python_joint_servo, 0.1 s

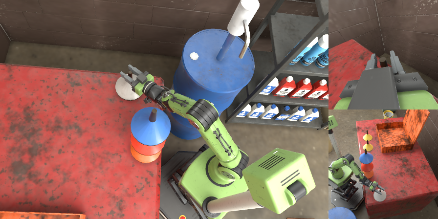R joints -18 36 -17 111 -4 -47 7, 622 61 133, 98 9 -17, 9 -100 1, 39. Torso joints 178. Camera 144 463 1227, 20 -34 -92, -68 -72 12
arm.servo_j([-0.312, 0.633, -0.295, 1.946, -0.066, -0.827, 0.114])
arm.gripper.move(0.039)
torso.move(0.178)

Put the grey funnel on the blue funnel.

arm.servo_j([-0.313, 0.619, -0.296, 1.943, -0.067, -0.810, 0.110])
arm.gripper.move(0.000)
